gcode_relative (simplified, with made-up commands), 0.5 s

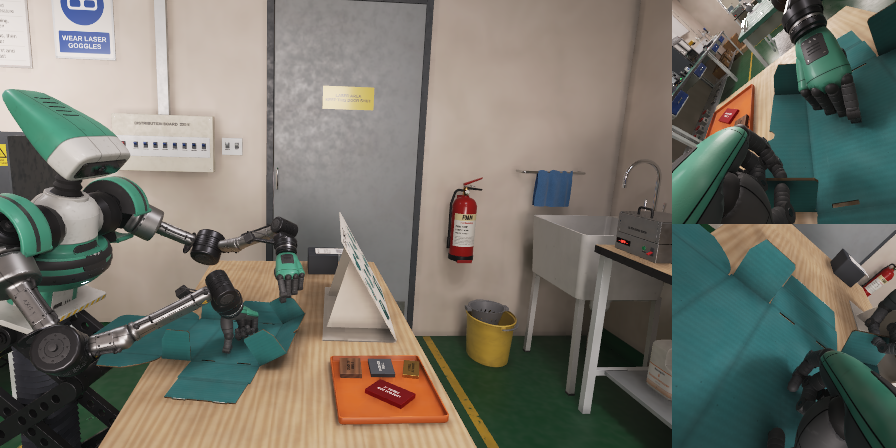R 534 -23 -1, 2 4 -100, -1 100 4, 26, tips 18 19 106, 16 76 108, 6 44 74, -10 40 66, -22 39 60. L 613 122 68, 4 -11 -99, -38 92 -11, 0, tips 16 -40 105, 19 -55 107, 6 -45 63, -10 -42 56, -22 -42 51. Base. Camera 965 -1101 546, -17 97 -20, 98 18 3

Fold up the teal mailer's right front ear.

T1 G91 G1 X0.0 Y0.0 Z0.0 A0.0 B0.0 C0.0 S30.2
T1 M100 (thumb) -2.7 0.1 -0.2
T2 G91 G1 X-32.5 Y-0.5 Z-13.9
T2 M100 (thumb) 0.2 -0.9 0.1
T2 M100 (index) 0.4 1.2 -0.3
